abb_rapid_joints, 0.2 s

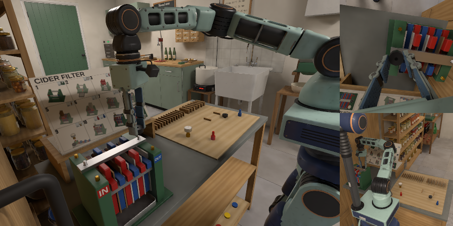R joints -10 70 81 77 -68 87 -118, 417 440 250, -1 0 -100, -39 92 0, 34. Torso joints 445. Base. Camera -2 723 486, 65 -66 -38, -72 -69 -4
MoveAbsJ [-10.3,69.9,81.4,77.1,-68.0,86.6,-117.8], vmax, fine, tool0;
g_MoveTo 34.4;
Set_torso [444.7];
Set_base [0.0,0.0,0.0];

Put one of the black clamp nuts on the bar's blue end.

MoveAbsJ [-10.0,69.9,81.0,78.2,-68.7,85.6,-117.1], vmax, fine, tool0;
g_MoveTo 0.4;
